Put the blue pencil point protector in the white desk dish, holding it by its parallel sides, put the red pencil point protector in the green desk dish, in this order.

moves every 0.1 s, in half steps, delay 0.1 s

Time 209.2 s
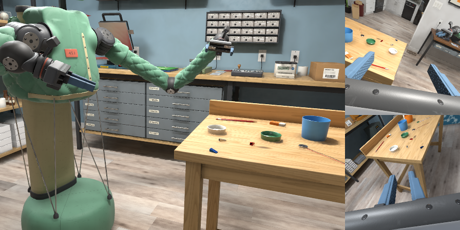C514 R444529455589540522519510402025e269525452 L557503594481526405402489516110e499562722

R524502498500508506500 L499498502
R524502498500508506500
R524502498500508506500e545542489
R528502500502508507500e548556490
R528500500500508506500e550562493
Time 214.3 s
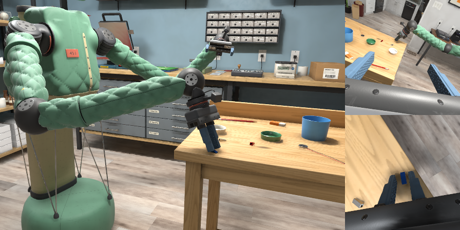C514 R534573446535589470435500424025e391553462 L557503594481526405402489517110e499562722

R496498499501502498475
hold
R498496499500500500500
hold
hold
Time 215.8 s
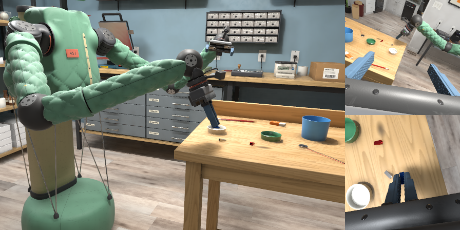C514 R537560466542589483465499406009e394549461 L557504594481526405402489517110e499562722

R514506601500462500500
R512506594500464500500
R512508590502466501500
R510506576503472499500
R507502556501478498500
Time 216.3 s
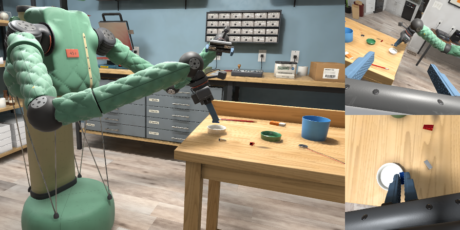C514 R541562491545589498497500400009e399552466 L557503594481526405402489517110e499562722

R503500533500486500500
R499498515 L496496499
hold
hold
hold
R500514500500498500500
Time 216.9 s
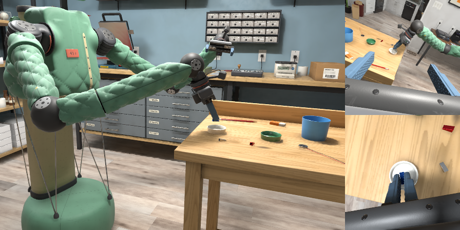C514 R542563497545589502505500400009e401552467 L557503594481526405402489516110e499562722

R503530499
R504536500
R504530500501500498500
R502522501
R500514500
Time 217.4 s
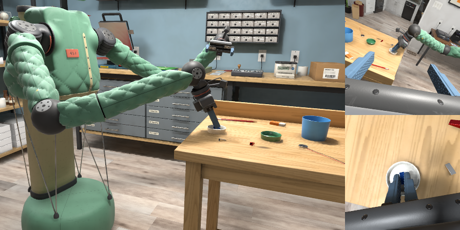C514 R544571497545589503506500400009e400555468 L557504594481526405402489517110e499562722

R498506499
hold
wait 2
R497496501500500500516
hold
hold
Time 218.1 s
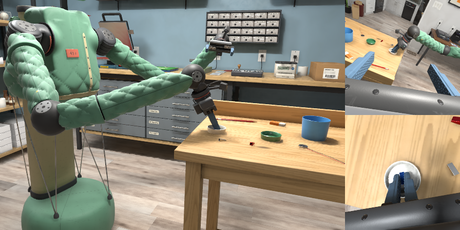C514 R544573497545589503506500400009e400556469 L557504594481526405402489517110e499562722

hold
hold
hold
R498472499500496500500
R499446497500490500500e520482503
R503432493500480500500
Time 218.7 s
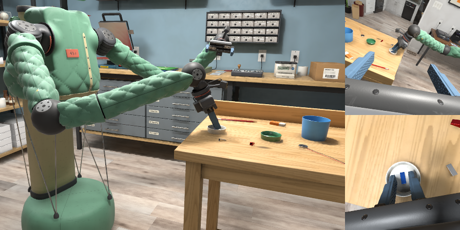C514 R544569497545589504508500400025e400555469 L557504594481526405402489516110e499562722

R510440485500468500500
R523456468501462498500
R531478456501462498500
R533494451501462498500
R534500449500462500500
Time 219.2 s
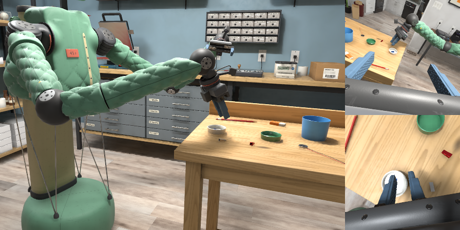C514 R550559490542589517538500407025e405546467 L557504594481526405402489516110e499562722

R532504448500462500500
R532502448501462498500
R533504446501462498500
R533502446501462498500
R531504450498464499500
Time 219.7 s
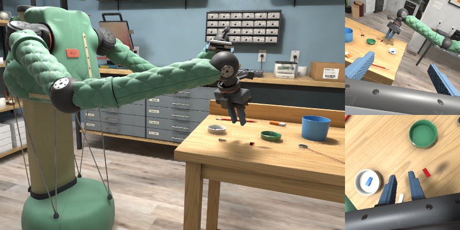C514 R560561476534588532568501427025e416537471 L557503594481526405402489516110e499562722

R531502450498466499500
R527500457498470499500
R516500468498476499500
R505498481498486499500
hold
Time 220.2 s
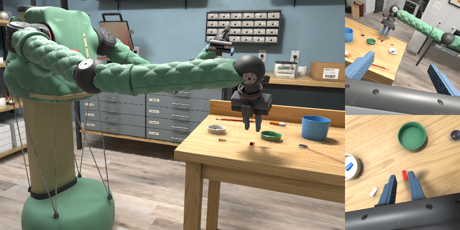C514 R567562464524588540585500448025e432522481 L557504594481526405402489517110e499562722

hold
hold
R500518506
R500538511501500498500
R500544511
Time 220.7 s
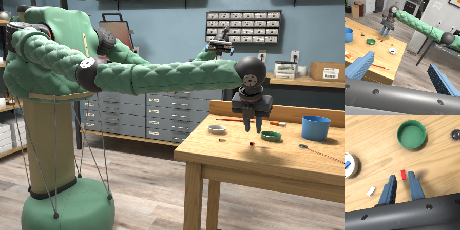C514 R568565465524589540586500448025e433521483 L557503594481526405402489516110e499562722

R498534506
R498526506
R496518505
R496506505
hold
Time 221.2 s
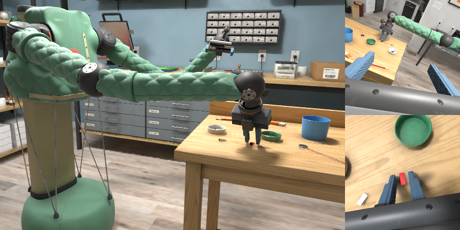C514 R568573466524588540586500449025e434525485 L557503594481526405402489517110e499562722

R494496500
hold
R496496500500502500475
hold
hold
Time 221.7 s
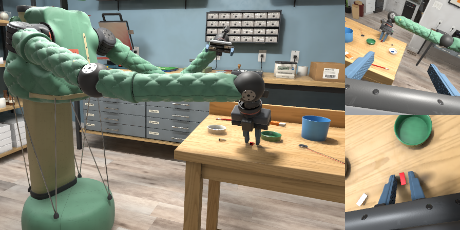C514 R568574466525588540585500448025e434526485 L557503594481526405402489516110e499562722

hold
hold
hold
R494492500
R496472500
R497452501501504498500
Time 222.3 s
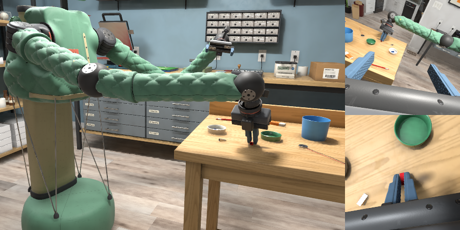C514 R568573466525588540585500448009e434526484 L557504594481526405402489517110e499562722

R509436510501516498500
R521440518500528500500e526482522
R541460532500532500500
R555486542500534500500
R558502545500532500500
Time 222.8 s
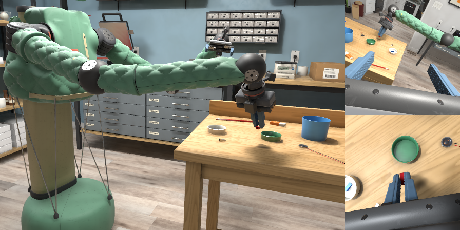C514 R576561471532588534573500432009e434523484 L557503594481526405402489516110e499562722

R547506539501528498500
R536506530501522498500
R524502522501518498500
R511498511
R500498504
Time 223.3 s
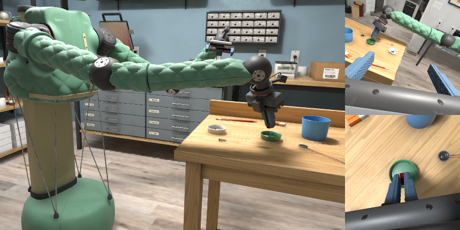C514 R587563479539588527557500418009e441521493 L557503594481526405402489517110e499562722

hold
R495496502500500500500
R495498502
R497512503
R499528504
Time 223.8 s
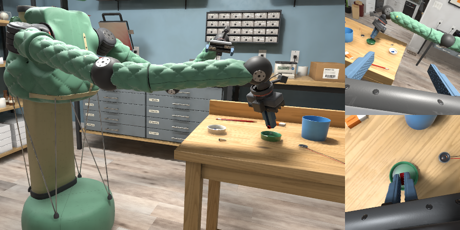C514 R588564480539588527557500418009e442521494 L557503594481526405402489516110e499562722

R498534506
R498530506
R499520504498500499500
R497512503
hold
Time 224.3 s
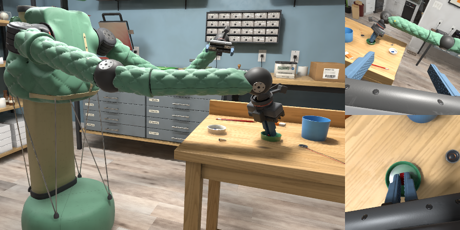C514 R589572480539588526557500418009e443523497 L557504594481526405402489517110e499562722

R493498502
hold
hold
R493496502500500500516
hold
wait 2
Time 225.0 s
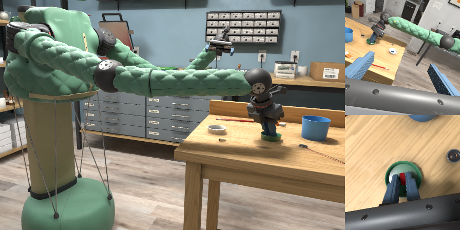C514 R589573481538589526557500418025e443523497 L557504594481526405402489516110e499562722

R494490500
R494466500
R492438504
R483414506
R468402512
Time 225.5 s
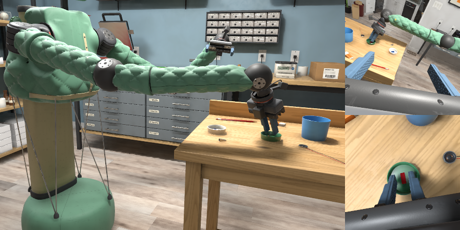C514 R588567481538589526557499418025e443522495 L557504594481526405402489517110e499562722

R450408513e476500466
R442422517e472510466
R447442517
R460454515
R475474510
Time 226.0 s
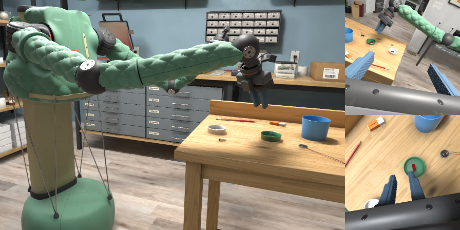C514 R577546484539589526557499418025e432523482 L557503594481526405402489516110e499562722

R489490502
hold
hold
hold
hold
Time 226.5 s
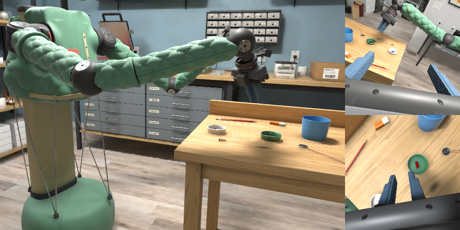C514 R575543485539589526557499418025e430523479 L557504594481526405402489517110e499562722

hold
hold
hold
hold
hold
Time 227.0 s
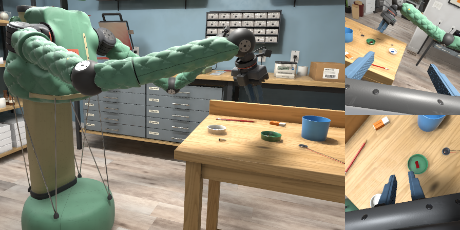C514 R574543485539589526557499418025e430523479 L557503594481526405402489517110e499562722

hold
hold
hold
hold
hold
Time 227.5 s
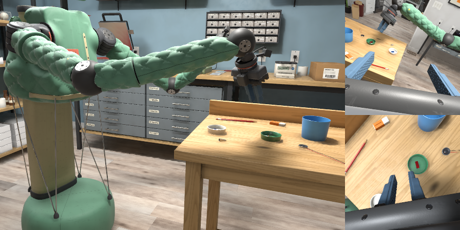C514 R575543485538589526557499418025e430523479 L557504594481526405402489517110e499562722

done
